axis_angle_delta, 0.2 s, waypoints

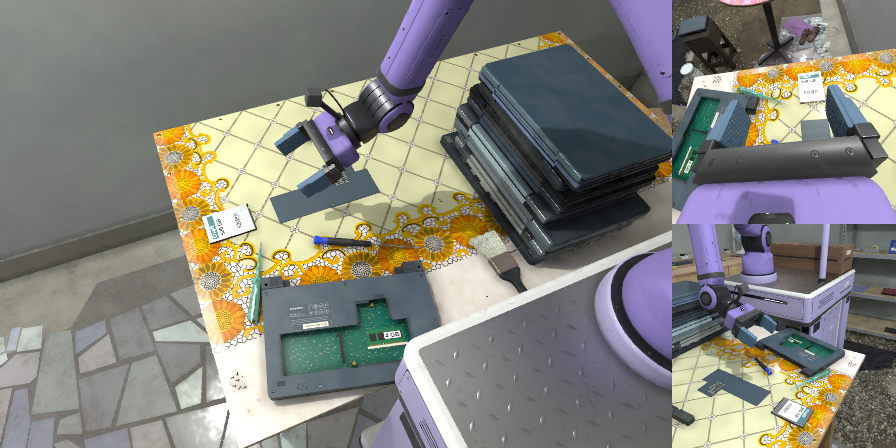R 714 314 188, -4 90 -44, 100 5 1, 94. Camera 214 471 798, 50 -24 -83, -39 -92 4

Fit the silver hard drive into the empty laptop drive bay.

position: 1.9 4.9 -1.7; rotation: -0.93 -0.26 -0.26 1.1
